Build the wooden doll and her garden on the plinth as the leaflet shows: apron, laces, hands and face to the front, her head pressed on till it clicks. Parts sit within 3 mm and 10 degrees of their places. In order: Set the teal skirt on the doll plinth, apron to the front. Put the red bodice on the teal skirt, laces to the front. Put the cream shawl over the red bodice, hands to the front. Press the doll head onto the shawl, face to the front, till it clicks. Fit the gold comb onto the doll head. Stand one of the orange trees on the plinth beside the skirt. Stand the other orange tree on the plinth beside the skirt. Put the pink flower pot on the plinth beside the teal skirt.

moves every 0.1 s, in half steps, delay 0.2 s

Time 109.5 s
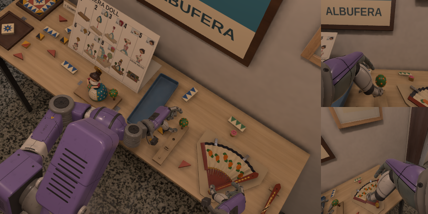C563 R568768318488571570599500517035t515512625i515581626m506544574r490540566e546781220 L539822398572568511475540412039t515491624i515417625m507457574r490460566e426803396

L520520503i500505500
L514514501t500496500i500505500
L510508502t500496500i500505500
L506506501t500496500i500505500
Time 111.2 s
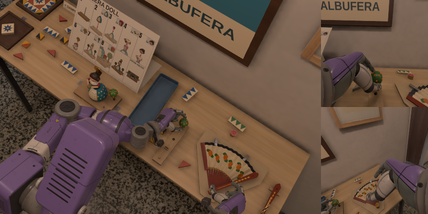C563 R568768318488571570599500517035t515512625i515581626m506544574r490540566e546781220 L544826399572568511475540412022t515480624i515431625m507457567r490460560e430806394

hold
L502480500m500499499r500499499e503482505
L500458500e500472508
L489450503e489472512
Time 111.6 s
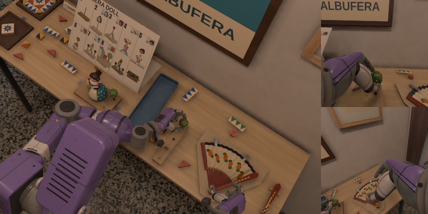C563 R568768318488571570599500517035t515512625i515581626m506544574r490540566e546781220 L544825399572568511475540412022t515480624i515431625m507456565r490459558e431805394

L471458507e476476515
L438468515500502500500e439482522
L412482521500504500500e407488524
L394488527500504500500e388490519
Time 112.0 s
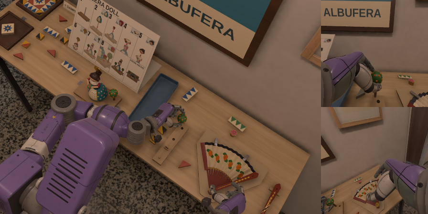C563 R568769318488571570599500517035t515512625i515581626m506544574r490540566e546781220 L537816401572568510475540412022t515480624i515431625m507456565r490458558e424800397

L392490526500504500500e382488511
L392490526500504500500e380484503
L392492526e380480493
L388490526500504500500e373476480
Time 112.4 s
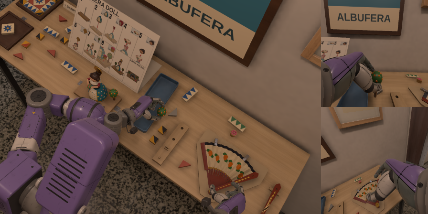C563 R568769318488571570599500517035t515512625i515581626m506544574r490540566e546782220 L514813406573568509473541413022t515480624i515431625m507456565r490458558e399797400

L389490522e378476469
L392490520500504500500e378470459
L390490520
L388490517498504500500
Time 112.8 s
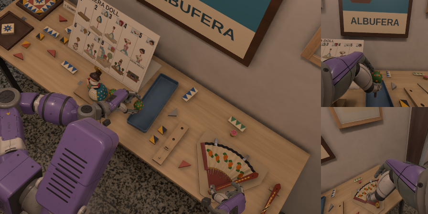C563 R568769318488571570599500517035t515512625i515581626m506544574r490540566e546781220 L490811412573568507471541414022t515480624i515431625m507456565r490458558e373791394

L389490513498504501500
L392490512500504502500
L392490512500504500500
L388492511
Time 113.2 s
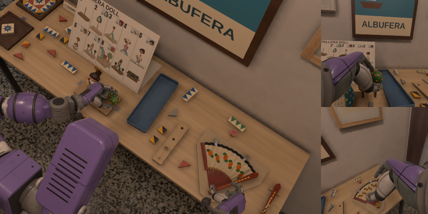C563 R567768318488571570599500517035t515512625i515581626m506544574r490540566e546782221 L466809415573568505468541414022t515480624i515431625m507456565r490458558e349785378

L390492510500504500500
L410494514
L431496520
L443500523498502500500
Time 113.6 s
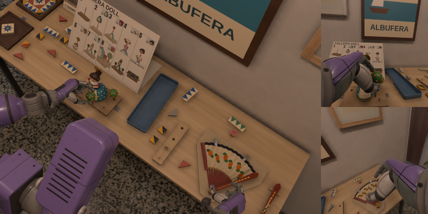C563 R567768318488571570599500517035t515512625i515581626m506544574r490540566e546782221 L444807417573568504466541415022t515480624i515431625m507456565r490458558e336776359

L453502531
L469506550500504500500
L483510566500506500500
L496516573
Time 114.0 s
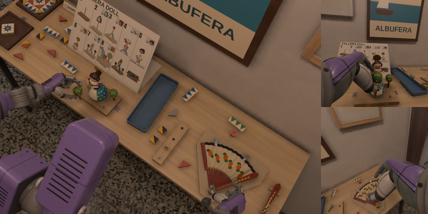C563 R567768318488571570599500517035t515512625i515581626m506544574r490540566e546781221 L434807425574568502465541416022t515480624i515431625m507456565r490458558e337762357

L511518573500504502500
L519518571
L522520569500502500500
L521522563500502500500
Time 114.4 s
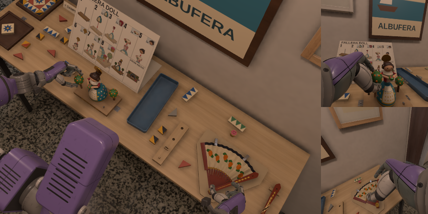C563 R567768318488571570599500517035t515512625i515581626m506544574r490540566e546781221 L436810440573568499461540417022t515480624i515431625m507456565r490458558e346760370

L519528556500502500500e530534545
L512534536e514544528
L504534517e503536513
L500522506e499520504
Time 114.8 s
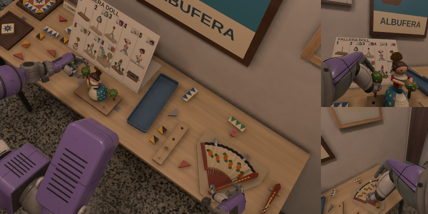C563 R568768318488571570599500517035t515512625i515581626m506544574r490540566e546781221 L440816451573568497460540418022t515480624i515431625m507456565r490458558e353766380

Le500510502
hold
hold
L498504500498500500500
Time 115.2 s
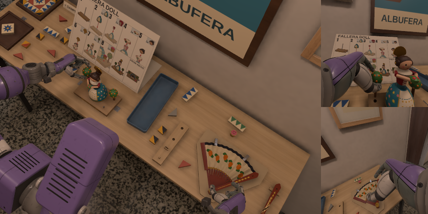C563 R568768318488571570599500517035t515512625i515581626m506544574r490540566e546781221 L440819452573568498460541418022t515480624i515431625m507456565r490458558e353769380

L498510500494500500500
L498516500
L500518500
L500516500
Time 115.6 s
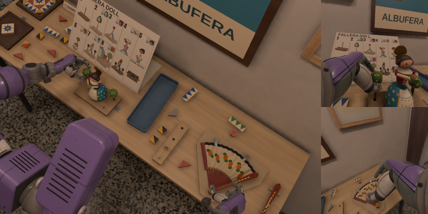C563 R568768318488571570599500517035t515512625i515581626m506544574r490540566e546781221 L439821452573568496460538417022t515480624i515431625m507456565r490458558e353769381

L500512500
L500508500
L500506500
hold
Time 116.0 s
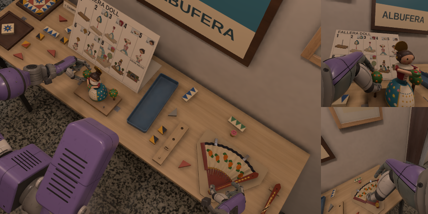C563 R568768318488571570599500517035t515512625i515581626m506544574r490540566e546781221 L439823452573568496460538417022t515480624i515431625m507456565r490458558e353771381

L500502500
hold
hold
L500506500
L500510500
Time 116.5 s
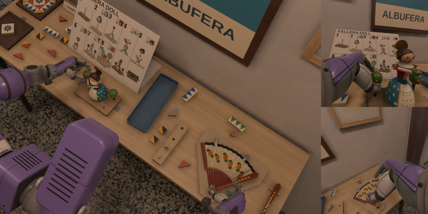C563 R568768318488571570599500517035t515512625i515581626m506544574r490540566e546781221 L439824452573568496460538417022t515480624i515431625m507456565r490458558e354771381

L500512500
L500512500
hold
hold
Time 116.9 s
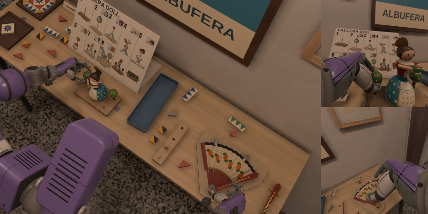C563 R568768318488571570599500517035t515512625i515581626m506544574r490540566e546781221 L440826452573568496460538417022t515480624i515431625m507456565r490458558e354773382

L498502500
hold
L500502500t500494499i501505499
Lt500498500i501502500
L500500500t500501500i500499500
Lt500502500
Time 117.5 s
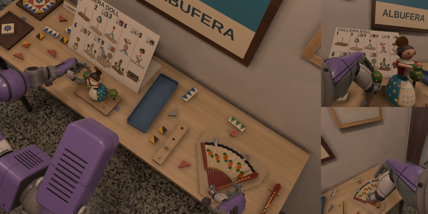C563 R567768318488571570599500517035t515512625i515581626m506544574r490540566e546781221 L439827452573568496460538417022t515480624i515430625m507456565r490458558e354773382

Lt500502500i500499500
Lt500503500i500498500
Lt500505500i500493500m500500502r500500501
Lt500506500i500491500m500501505r500501504
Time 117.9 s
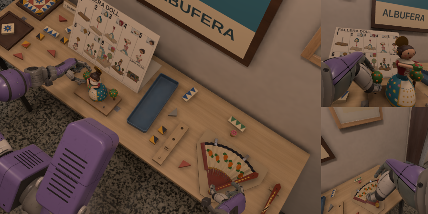C563 R568768318488571570599500517035t515512625i515581626m506544574r490540566e546781221 L439827452573568496460538417026t515483624i515428625m507456565r490458558e354773382

Lt500504500i500493500m500500506r500501506
Lm499500506r500501505
Lm499500504r500501504
Lm500500503
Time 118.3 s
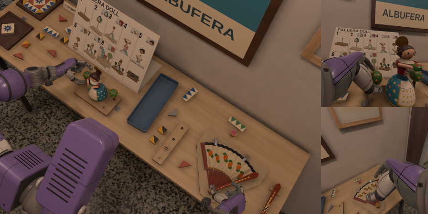C563 R568768318488571570599500517035t515512625i515581626m506544574r490540566e546781221 L439827452573568496460538417035t515488624i515419625m507456571r490459563e354773382

hold
Lm500500501r500500501
R503510511500502500500t500496500i500504500 L494492500t500499500
R514532533502510500500 L477478502
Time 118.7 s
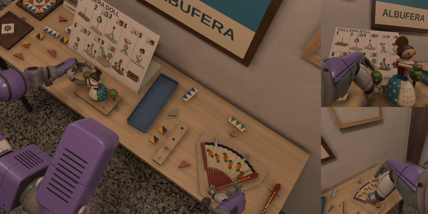C563 R568768318488571570599500517035t515512625i515581626m506544574r490540566e546781221 L439827452573568496460538417036t515488624i515419625m506456574r490460566e354773382

R523554555502516499500 L465466501
R526568568502518499500 L463462499
R527574573504522501500 L468460488496500501500
R528576575504522501500 L472458470489498503500
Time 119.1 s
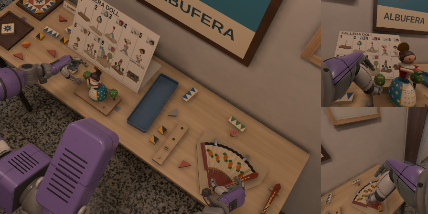C563 R572779329495570571600500507040t515509625i515585626m506544574r490540566e549780225 L433820452573568496460538417035t515488624i515419625m506456574r490460566e351769378

R528576575504522499500 L477454451480496505500
R530578576504522499500 L481452429473496508500
R530576576502524499500e532494584 L484460416471494509500e510432468
R530576578502524499500 L486476408468494511500e525398442
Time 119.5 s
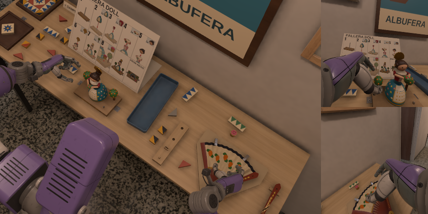C563 R579795345506568573600500491041t515508625i515585626m506544574r490540566e556779238 L428811442571570489462526411035t515488624i515419625m506456574r490460566e350751370

R529574580504522499500 L486490410468494511500e540398448
R530578576504522499500 L491502421475496508500e535428459
R530574576503524497500 L495506445482498506500e521458474
R529576580503524497500 L497506472
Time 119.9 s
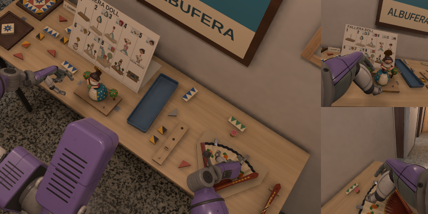C563 R586811361518566573597501476041t515508625i515585626m506544574r490540566e561780258 L425808423567571479465505406035t515488624i515419625m506456574r490460566e354734358

R529574580504522499500
R529572573502522499500
R527562565502516499500
R524552553e483522568
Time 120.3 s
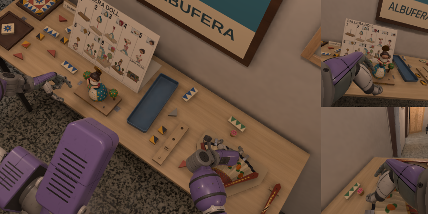C563 R593827378530565570592500460041t515508625i515585626m506544574r490540566e561787281 L424808420566571476465500406035t515488624i515419625m506456574r490460566e356732357

R517538539500504500500e486512548
R510516519
hold
hold
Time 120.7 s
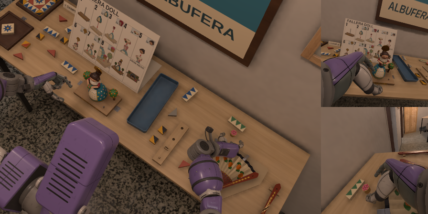C563 R596835386533565569590500457041t515508625i515585626m506544574r490540566e558790291 L424809420566571475465500406035t515488624i515419625m506456574r490460566e356732357

hold
hold
R504504507t500502500i500499500 L500500500
R507512514t500505500i500497500
R510518519i500496500
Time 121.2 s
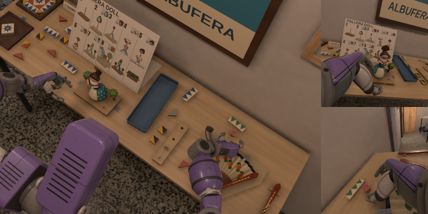C563 R597835386533565569590500457041t515509625i515585626m506544574r490540566e558790292 L424808420566571476465500406035t515488624i515419625m506456574r490460566e356731357

R511520521t500504500i500496500
R511520521t500503500i500496500
R509518521t500503500i500495500
R506514516t500503500i500495500
